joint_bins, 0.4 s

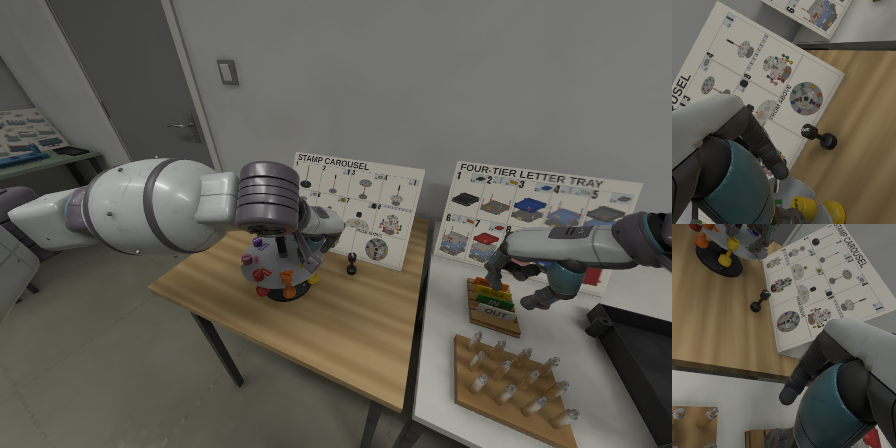R joints 125 66 -82 128 87 -59 2, 621 -162 168, 10 -5 -99, 50 87 1, 16, tips 21 33 153, 23 83 154, 9 55 93. L joints 109 65 -70 141 48 -88 45, 605 229 139, 15 31 -94, -93 36 -3, 20, tips 22 -29 153, 23 -85 155, 8 -54 93. Torso joints 292. Base. Head 22 35. Camera 255 34 499, 76 31 -57, 38 -92 0

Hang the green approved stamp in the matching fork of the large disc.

128 128 128 129 127 128 129 34 128 128 128 128 128 128 128 128 128 150 102 125 93 139 128 93 43 128 128 128 128 128 128 128 128 128 129 128 128 128 128 128
